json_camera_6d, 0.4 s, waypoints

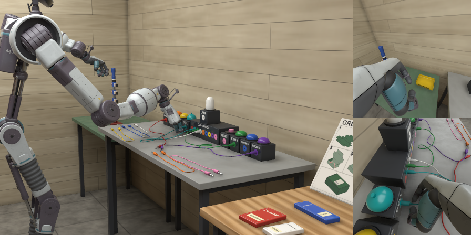R 17 73 2636, 27 71 65, 29 58 -76, 5, tips 23 41 133, 27 76 135, 9 55 90. L -488 -278 3030, 44 90 -2, -39 17 -91, 10, tips 25 -36 133, 26 -80 136, 8 -54 93. Base. Camera 553, -1 -98 -17
{"right": {"position": [0.017, 0.073, 2.636], "rotation": [0.916, -0.399, 0.049, 0.295, 0.582, -0.758], "gripper": 0.005, "thumb": [0.023, 0.041, 0.133], "index": [0.027, 0.076, 0.135], "middle": [0.009, 0.055, 0.090]}, "left": {"position": [-0.488, -0.278, 3.030], "rotation": [0.813, -0.405, -0.419, -0.386, 0.166, -0.908], "gripper": 0.010, "thumb": [0.025, -0.036, 0.133], "index": [0.026, -0.080, 0.136], "middle": [0.008, -0.054, 0.093]}, "base": [0.000, 0.000, 0.000]}

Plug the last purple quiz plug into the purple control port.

{"right": {"position": [0.015, 0.069, 2.633], "rotation": [0.915, -0.399, 0.050, 0.295, 0.583, -0.757], "gripper": 0.011, "thumb": [0.024, 0.036, 0.133], "index": [0.025, 0.080, 0.135], "middle": [0.009, 0.054, 0.092]}, "left": {"position": [-0.488, -0.279, 3.030], "rotation": [0.812, -0.405, -0.420, -0.385, 0.167, -0.907], "gripper": 0.010, "thumb": [0.024, -0.036, 0.133], "index": [0.025, -0.080, 0.136], "middle": [0.008, -0.054, 0.093]}, "base": [0.000, 0.000, 0.000]}
